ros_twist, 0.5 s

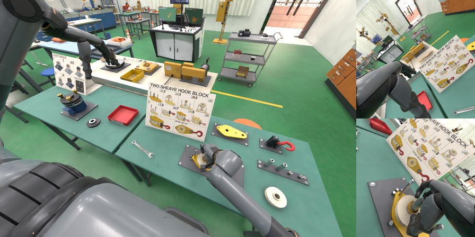R 435 5 832, 0 1 -100, 86 51 1, 26, tips 17 17 108, 27 76 109, 6 44 77, -13 40 66. L 405 451 1246, 0 0 -100, -100 0 0, 96, tips 17 13 122, 29 -106 123, 6 -107 125, -18 -107 121. Base. Camera 124 31 1436, 62 27 -73, 40 -92 0

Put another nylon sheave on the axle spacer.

right_twist: {linear: {x: -0.001, y: -0.003, z: 0.122}, angular: {x: 0.00, y: 0.00, z: 0.00}}
right_gripper: {position: 0.026}
right_thumb: {thumb_x: 0.000, thumb_y: 0.000, thumb_z: 0.000}
right_index: {index_x: 0.000, index_y: 0.000, index_z: 0.000}
right_middle: {middle_x: 0.000, middle_y: -0.001, middle_z: -0.005}
right_ring: {ring_x: 0.000, ring_y: 0.000, ring_z: 0.000}
left_twist: {linear: {x: 0.000, y: 0.000, z: 0.000}, angular: {x: 0.00, y: 0.00, z: 0.00}}
left_gripper: {position: 0.096}
left_thumb: {thumb_x: 0.000, thumb_y: 0.000, thumb_z: 0.000}
left_index: {index_x: 0.000, index_y: 0.000, index_z: 0.000}
left_middle: {middle_x: 0.000, middle_y: 0.000, middle_z: 0.000}
left_ring: {ring_x: 0.000, ring_y: 0.000, ring_z: 0.000}
cmd_vel: {linear: {x: 0.000, y: 0.000}, angular: {z: 0.002}}
